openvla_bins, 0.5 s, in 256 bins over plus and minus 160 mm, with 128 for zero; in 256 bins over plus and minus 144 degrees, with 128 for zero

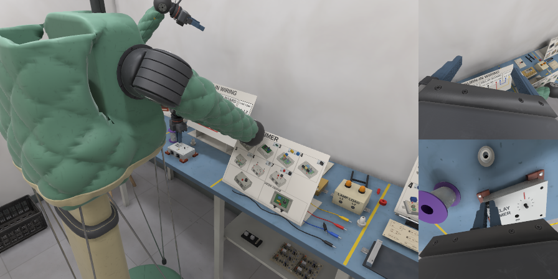R -174 4 1600, 1 87 50, 64 37 -67, 8. L -50 -586 1423, 83 31 46, 23 55 -80, 110. Base. Camera 840, -1 -87 -49

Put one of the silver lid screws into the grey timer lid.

128 129 128 128 152 142 53 128 128 128 128 128 128 255 128 128 128
